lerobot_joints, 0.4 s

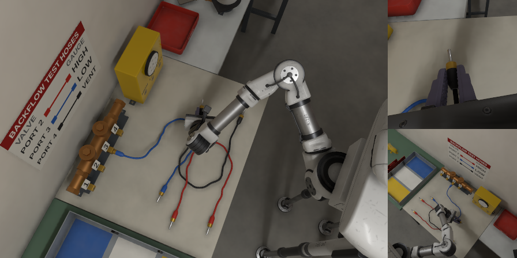R joints 44 116 -110 118 -110 102 139, 729 -93 72, 30 -75 -60, -93 -38 1, 16. Torso joints 620. Camera 527 421 1279, 15 -33 -93, -89 -46 3
{"j1.pos": 44.3, "j2.pos": 116.0, "j3.pos": -109.6, "j4.pos": 118.5, "j5.pos": -110.3, "j6.pos": 101.9, "j7.pos": 138.9, "grip.pos": 15, "t1.pos": 620.4}

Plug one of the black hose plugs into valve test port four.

{"j1.pos": 44.9, "j2.pos": 113.5, "j3.pos": -104.0, "j4.pos": 121.5, "j5.pos": -119.7, "j6.pos": 98.2, "j7.pos": 127.3, "grip.pos": 0, "t1.pos": 620.1}
